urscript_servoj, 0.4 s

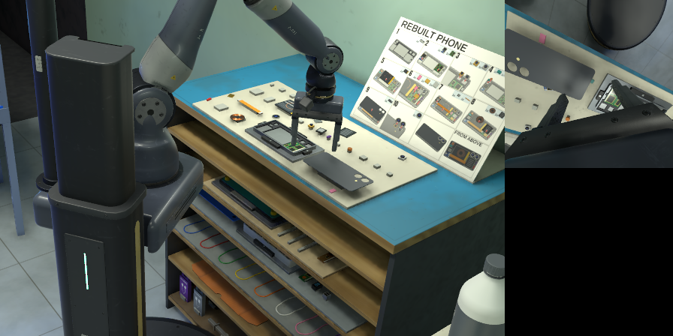R joints 55 33 99 0 48 -62, 294 -330 67, 0 0 -100, -13 99 0, 86. Torso joints 512. Base. Camera -1205 -588 879, 83 23 -51, 29 -95 6
servoj([0.9549, 0.5824, 1.7245, 0.0010, 0.8325, -1.0819])
rq_move(56)
set_torso([0.512])
set_base([0.000, 0.000, 0.0000])

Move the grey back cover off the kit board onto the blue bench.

servoj([1.0144, 0.6032, 1.6920, -0.0065, 0.8422, -1.4196])
set_base([0.000, 0.000, 0.0002])
